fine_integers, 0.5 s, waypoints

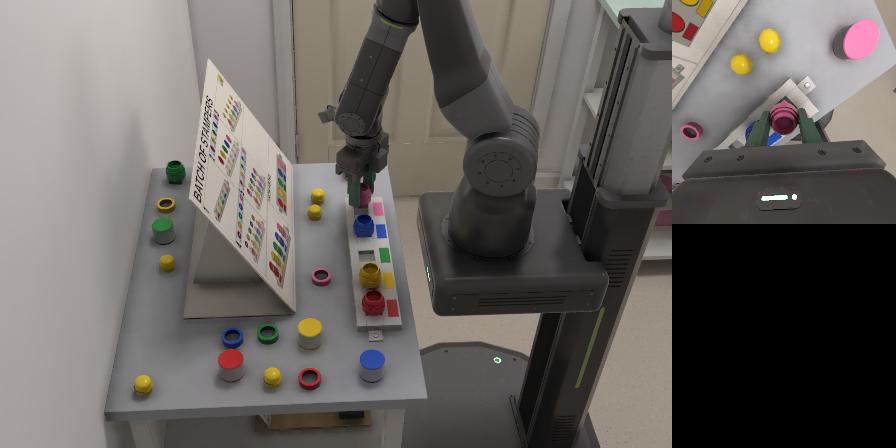R 279 -132 56, 0 0 -100, -61 -79 0, 38. Base. Camera 385 1047 1013, -4 -75 -66, -100 5 0
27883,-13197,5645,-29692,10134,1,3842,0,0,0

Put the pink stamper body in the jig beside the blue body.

27720,-13233,5219,-29706,10100,-4,3266,-10,16,-1
